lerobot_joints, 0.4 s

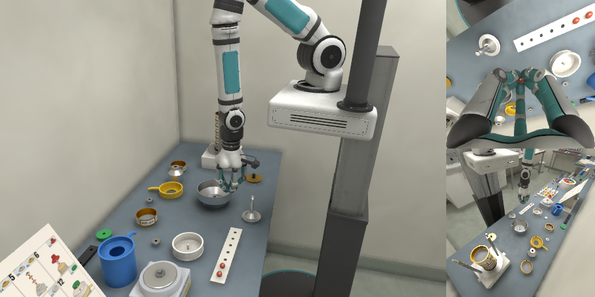R joints -36 46 140 -6 -6 21, 288 170 186, 0 1 -100, 94 35 0, 12, tips 0 -13 147, 14 -4 148, 8 12 148, -9 11 147, -12 -4 146. Torso joints 918. Base. Camera -40 1046 749, 34 -85 -41, -92 -38 1
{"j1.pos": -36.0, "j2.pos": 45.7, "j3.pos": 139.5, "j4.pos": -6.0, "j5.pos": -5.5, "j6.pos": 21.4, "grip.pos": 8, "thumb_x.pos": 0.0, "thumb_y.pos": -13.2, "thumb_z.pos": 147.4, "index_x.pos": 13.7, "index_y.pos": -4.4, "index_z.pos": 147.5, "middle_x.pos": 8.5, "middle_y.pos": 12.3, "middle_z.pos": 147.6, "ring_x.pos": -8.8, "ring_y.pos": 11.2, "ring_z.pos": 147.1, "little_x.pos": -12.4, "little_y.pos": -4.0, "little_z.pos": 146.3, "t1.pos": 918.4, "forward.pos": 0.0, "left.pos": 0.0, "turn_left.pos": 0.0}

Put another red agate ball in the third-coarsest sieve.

{"j1.pos": -15.4, "j2.pos": 40.9, "j3.pos": 143.7, "j4.pos": -2.4, "j5.pos": -4.5, "j6.pos": -0.9, "grip.pos": 0, "thumb_x.pos": 0.0, "thumb_y.pos": -8.0, "thumb_z.pos": 144.8, "index_x.pos": 5.3, "index_y.pos": -1.4, "index_z.pos": 143.4, "middle_x.pos": 3.8, "middle_y.pos": 5.3, "middle_z.pos": 143.2, "ring_x.pos": -3.9, "ring_y.pos": 5.6, "ring_z.pos": 143.2, "little_x.pos": -7.1, "little_y.pos": -2.2, "little_z.pos": 143.6, "t1.pos": 918.5, "forward.pos": 0.0, "left.pos": -0.1, "turn_left.pos": 0.0}
